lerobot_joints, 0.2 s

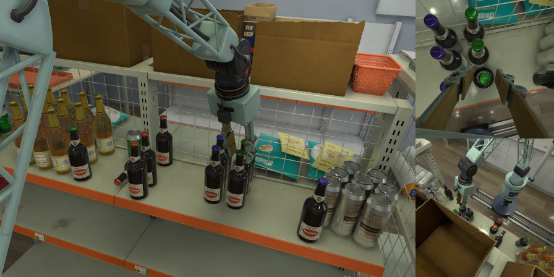R joints 46 22 98 -2 41 5, 591 -601 1187, 21 -25 -95, -77 -64 0, 52. Torso joints 91. Base. Camera -146 -315 1668, 85 -20 -49, -21 -98 4
{"j1.pos": 46.4, "j2.pos": 21.8, "j3.pos": 98.4, "j4.pos": -2.2, "j5.pos": 40.9, "j6.pos": 5.0, "grip.pos": 29, "t1.pos": 90.7, "forward.pos": 0.0, "left.pos": 0.0, "turn_left.pos": 0.0}

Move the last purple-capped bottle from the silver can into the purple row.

{"j1.pos": 46.5, "j2.pos": 20.8, "j3.pos": 96.3, "j4.pos": -2.0, "j5.pos": 44.0, "j6.pos": 4.7, "grip.pos": 29, "t1.pos": 90.8, "forward.pos": 0.1, "left.pos": 0.1, "turn_left.pos": 0.0}
